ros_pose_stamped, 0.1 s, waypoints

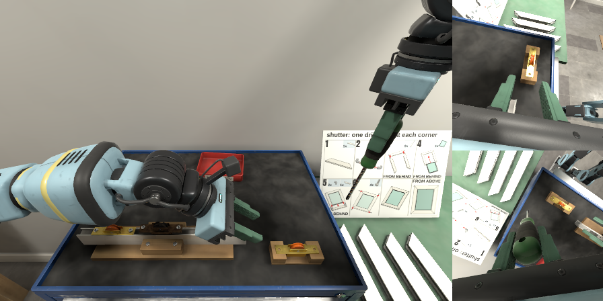R 408 -266 281, -1 -1 -100, -69 73 0, 33. L 350 -55 110, 1 -76 -65, -100 1 -3, 40. Base. Head 0 38. Camera 120 0 480, 79 0 -61, 0 -100 0
right_pose: {position: {x: 0.4084, y: -0.2657, z: 0.2811}, orientation: {x: 0.369, y: -0.929, z: 0.002, w: 0.005}}
right_gripper: {position: 0.0329}
left_pose: {position: {x: 0.3502, y: -0.0549, z: 0.1102}, orientation: {x: 0.633, y: -0.652, z: 0.302, w: 0.287}}
left_gripper: {position: 0.0398}
base: {forward: 0.0000, left: 0.0000, turn_left: 0.000}
head: {pan: 0.001, tilt: 0.661}

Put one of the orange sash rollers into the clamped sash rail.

right_pose: {position: {x: 0.4080, y: -0.2655, z: 0.2816}, orientation: {x: 0.369, y: -0.929, z: 0.002, w: 0.004}}
right_gripper: {position: 0.0014}
left_pose: {position: {x: 0.3420, y: -0.1202, z: 0.1056}, orientation: {x: 0.639, y: -0.644, z: 0.303, w: 0.292}}
base: {forward: 0.0000, left: 0.0001, turn_left: 0.000}
head: {pan: -0.005, tilt: 0.669}
